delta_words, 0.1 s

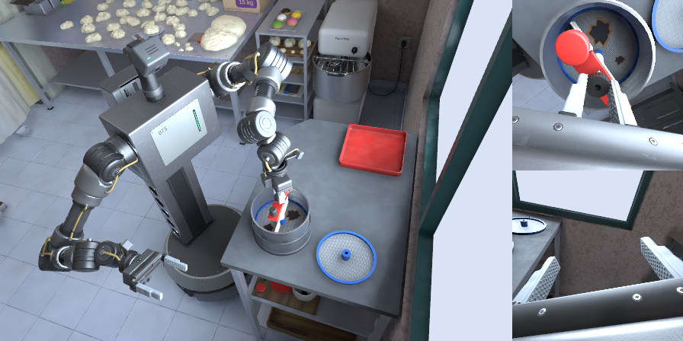R -337 884 411, 92 7 -39, -33 -42 -85, 110. L -25 868 669, 0 100 0, 39 0 -92, 28. Camera 1066, -8 74 67, 99 11 0

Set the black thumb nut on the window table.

R right 0 tipaway 0 L up 3 ccw 32 close 11
